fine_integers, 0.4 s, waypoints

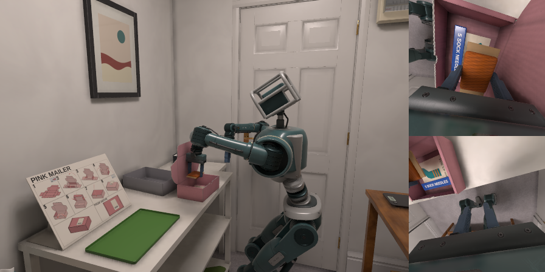R 353 -209 152, 1 26 -97, -8 -96 -26, 30. L 491 -17 110, 6 0 -100, 100 -7 6, 63. Base. Camera -57 1318 574, 34 -93 -17, -94 -34 -1
35338,-20869,15236,-28797,1119,-66,3012,49088,-1658,11022,22679,21137,630,6330,0,0,0

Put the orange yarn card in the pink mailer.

35359,-20881,15226,-28819,1145,-102,3012,49009,-1842,7165,22624,21269,548,6047,-4,12,2
